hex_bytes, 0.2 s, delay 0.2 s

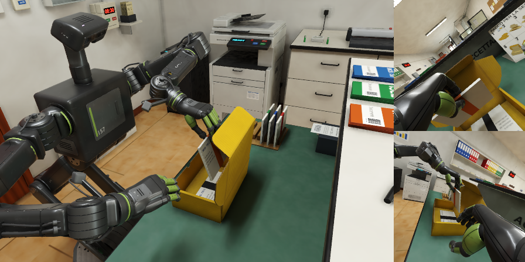R -122 503 510, 13 85 51, 75 -42 51, 47, tips 15 16 124, 21 78 126, 4 78 125, -13 78 122, -27 81 109. L 15 455 702, 39 88 -26, -74 47 48, 2, tips 15 -40 123, 19 -58 125, 4 -56 124, -13 -54 121, -27 -55 109. Base. Camera 1460, -2 52 85, 100 5 0

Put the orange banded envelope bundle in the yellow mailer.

80080080080080080080B8008008008008008008008008008008008008008008007F483F95786E7FD803FFF800800800800800800800800800800800800800800800800800800
